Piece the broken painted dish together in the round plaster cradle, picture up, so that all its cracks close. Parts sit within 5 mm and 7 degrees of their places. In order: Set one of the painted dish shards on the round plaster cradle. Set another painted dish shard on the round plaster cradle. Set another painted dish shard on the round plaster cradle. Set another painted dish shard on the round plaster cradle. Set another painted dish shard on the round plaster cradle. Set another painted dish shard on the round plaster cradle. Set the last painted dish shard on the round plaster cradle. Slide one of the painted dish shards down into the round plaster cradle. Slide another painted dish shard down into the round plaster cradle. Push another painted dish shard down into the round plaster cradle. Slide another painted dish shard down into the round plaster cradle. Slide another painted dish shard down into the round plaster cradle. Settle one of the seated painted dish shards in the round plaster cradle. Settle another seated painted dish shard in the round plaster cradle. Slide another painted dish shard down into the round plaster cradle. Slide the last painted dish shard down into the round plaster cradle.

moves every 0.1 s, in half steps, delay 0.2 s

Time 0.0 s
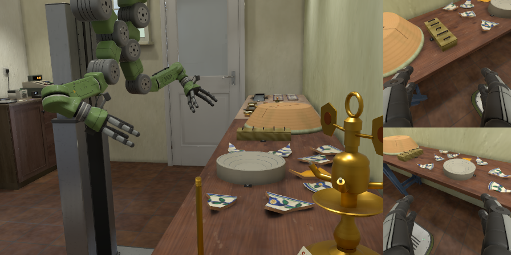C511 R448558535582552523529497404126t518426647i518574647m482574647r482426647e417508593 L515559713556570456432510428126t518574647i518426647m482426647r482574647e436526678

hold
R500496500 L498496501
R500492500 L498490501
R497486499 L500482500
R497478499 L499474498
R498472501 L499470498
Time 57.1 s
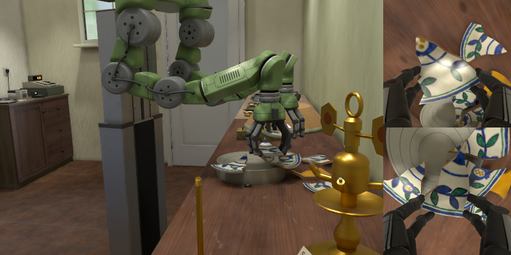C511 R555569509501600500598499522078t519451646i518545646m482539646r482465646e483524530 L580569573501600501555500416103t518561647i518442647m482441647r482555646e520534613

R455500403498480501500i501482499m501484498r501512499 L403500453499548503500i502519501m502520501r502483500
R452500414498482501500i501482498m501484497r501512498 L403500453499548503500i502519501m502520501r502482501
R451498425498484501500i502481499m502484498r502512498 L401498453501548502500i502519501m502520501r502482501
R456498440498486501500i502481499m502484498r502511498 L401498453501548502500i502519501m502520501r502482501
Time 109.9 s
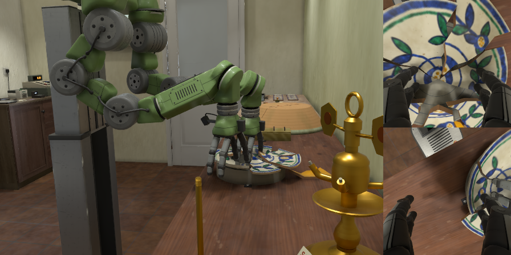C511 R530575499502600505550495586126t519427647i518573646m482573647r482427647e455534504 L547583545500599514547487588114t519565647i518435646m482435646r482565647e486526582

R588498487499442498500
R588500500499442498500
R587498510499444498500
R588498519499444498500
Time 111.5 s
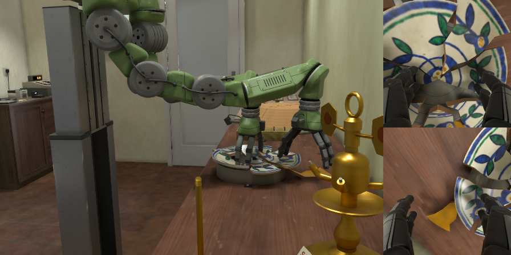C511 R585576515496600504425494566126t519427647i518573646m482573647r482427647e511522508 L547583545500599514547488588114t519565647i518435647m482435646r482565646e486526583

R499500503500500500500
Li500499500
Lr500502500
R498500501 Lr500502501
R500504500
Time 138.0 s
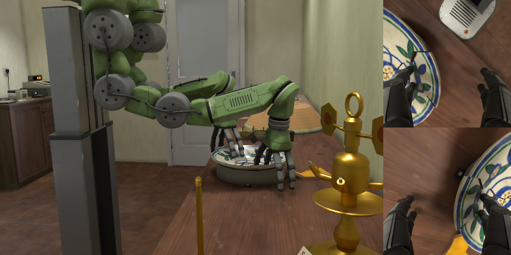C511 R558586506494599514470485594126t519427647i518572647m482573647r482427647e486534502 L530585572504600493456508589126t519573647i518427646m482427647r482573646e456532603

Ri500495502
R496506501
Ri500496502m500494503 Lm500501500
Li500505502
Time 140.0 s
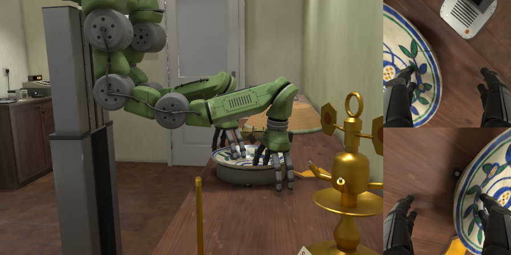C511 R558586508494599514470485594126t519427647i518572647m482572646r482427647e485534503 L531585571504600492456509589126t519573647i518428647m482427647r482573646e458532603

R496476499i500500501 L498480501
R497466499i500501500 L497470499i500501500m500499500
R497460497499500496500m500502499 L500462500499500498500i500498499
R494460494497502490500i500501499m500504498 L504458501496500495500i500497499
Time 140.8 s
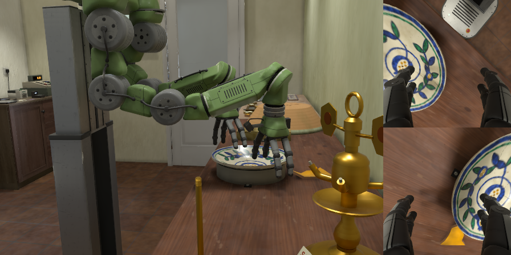C511 R557575505504599510470492595126t519426647i518573647m482573647r482426647e478534503 L534573571510599489456514589126t519573647i518427647m482427647r482573646e456529604

R484466463486502448500 L552450498476498457500
R485466461486502448500 L548454500479500459500
R486468462488502449500 L542462499481500466500
R487470466489504453500 L534470500485498473500
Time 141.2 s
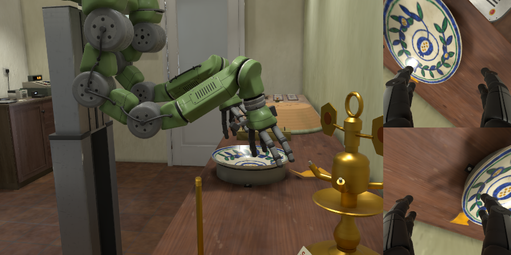C511 R555567497539592500472511595126t519426646i518574646m482574646r482426647e459544503 L545563570538589475463539584126t519574647i518425647m482426647r482574646e451533604

R489474472489504459500 L523480499490498480500
R491478478490502468500 L515486500494500487500
R493486483493502477500 L508492500496500493500
R496492489495500485500 Le517554495
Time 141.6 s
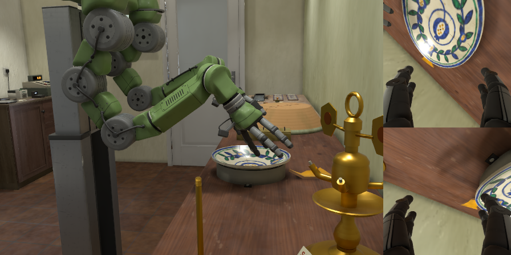C511 R554561490566574493480527594126t519426646i518574646m482574646r482426647e443550505 L553557570553578467471553580126t519574647i518425647m482426647r482574646e449536604

R498496494497500490500
hold
hold
R498498501
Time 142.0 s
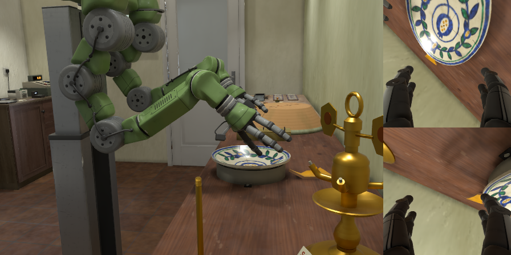C511 R553559488574567490483532593126t519426646i518574646m482574646r482426647e439551506 L554556570554577466472555579126t519574647i518425647m482426647r482574646e449536604

hold
hold
hold
hold
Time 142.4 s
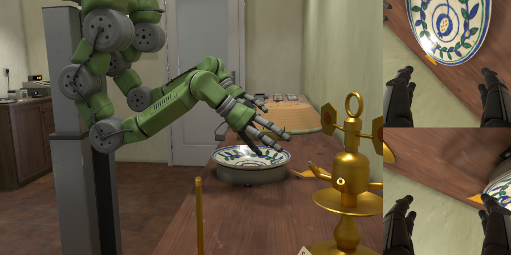C511 R553558488574567490484532593126t519426646i518574646m482574646r482426647e439551506 L553556570554577466472555579126t519574647i518425647m482426647r482574646e449536604

hold
hold
hold
hold
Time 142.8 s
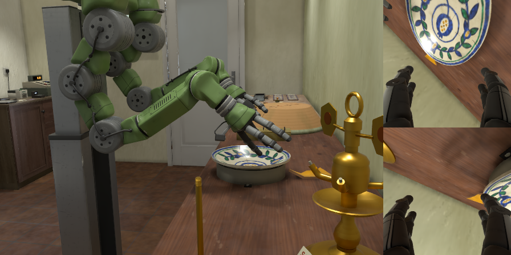C511 R553559488574567490484532593126t519426646i518574646m482574646r482426647e439551506 L553556570554577466472555579126t519574647i518425647m482426647r482574646e449536604

done
